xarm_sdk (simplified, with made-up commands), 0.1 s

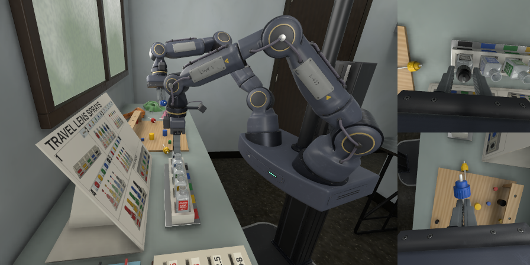R 482 -350 192, 0 32 -95, 100 0 0, 2. L 487 -105 93, -1 0 -100, 23 97 0, 34. Base. Camera 678 508 410, -38 -85 -37, -92 39 6
right.set_servo_cartesian([481.8, -349.9, 191.8, 179.9, -18.6, 90.2])
right.set_gripper_position(16)
left.set_servo_cartesian([487.5, -104.6, 93.5, 180.0, -0.4, 166.9])
left.set_gripper_position(262)
base.move(0.0, 0.0, 0.0)

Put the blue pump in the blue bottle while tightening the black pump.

right.set_servo_cartesian([481.7, -350.1, 191.7, 179.9, -18.6, 90.2])
right.set_gripper_position(0)
left.set_servo_cartesian([487.1, -103.9, 93.6, 179.9, -0.5, 193.3])
base.move(0.1, -0.1, 0.0)
